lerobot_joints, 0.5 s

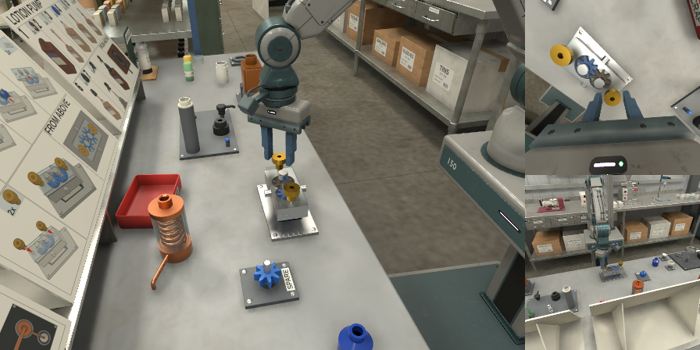R joints 5 32 2 98 -2 51 127, 582 -31 898, -1 -1 -100, 78 -63 0, 38. Torso joints 462. Base. Camera 681 594 1296, -8 -81 -57, -99 13 -4
{"j1.pos": 4.7, "j2.pos": 31.5, "j3.pos": 1.9, "j4.pos": 98.2, "j5.pos": -1.7, "j6.pos": 50.5, "j7.pos": 126.6, "grip.pos": 35, "t1.pos": 462.1, "forward.pos": 0.0, "left.pos": 0.0, "turn_left.pos": 0.0}

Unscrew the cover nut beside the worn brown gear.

{"j1.pos": -0.3, "j2.pos": 31.7, "j3.pos": -5.0, "j4.pos": 98.1, "j5.pos": 2.9, "j6.pos": 50.7, "j7.pos": 156.2, "grip.pos": 35, "t1.pos": 461.8, "forward.pos": 0.0, "left.pos": 0.0, "turn_left.pos": 0.0}
